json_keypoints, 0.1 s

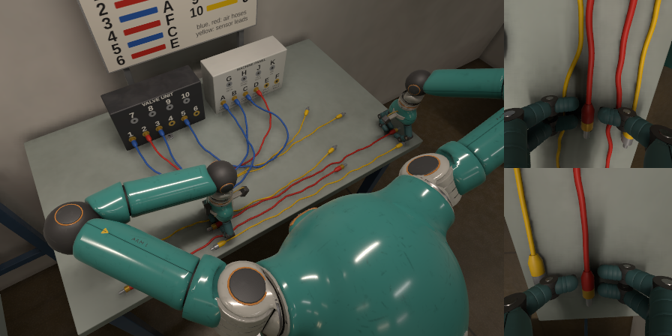R 323 -509 2, 1 -8 -100, 100 -1 1, 21, tips 0 -20 130, 12 19 131, -12 18 131. L 329 157 3, 0 8 -100, -100 1 1, 21, tips 0 19 129, 12 -18 131, -12 -19 130. Base. Camera -27 300 850, 46 -31 -83, -53 -85 3
{"right": {"points": [321.9, -498.9, 121.3, 302.9, -508.4, 1.5, 343.9, -508.7, 2.0], "thumb": [0.0, -19.7, 129.7], "index": [11.5, 18.7, 131.1], "middle": [-11.5, 18.2, 130.7]}, "left": {"points": [329.3, 147.1, 122.2, 308.4, 156.8, 2.7, 349.1, 156.4, 2.5], "thumb": [0.0, 19.4, 129.3], "index": [11.5, -18.0, 130.9], "middle": [-11.5, -18.6, 130.5]}, "base": [0.0, 0.0, 0.000]}

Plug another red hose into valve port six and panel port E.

{"right": {"points": [321.9, -499.0, 121.6, 302.6, -508.4, 1.7, 344.1, -508.8, 2.3], "thumb": [0.0, -20.1, 130.0], "index": [11.5, 19.0, 130.9], "middle": [-11.5, 18.1, 130.8]}, "left": {"points": [329.2, 147.1, 122.5, 308.3, 156.8, 2.9, 349.2, 156.4, 2.7], "thumb": [0.0, 19.7, 128.9], "index": [11.5, -18.3, 131.2], "middle": [-11.5, -18.4, 130.4]}}
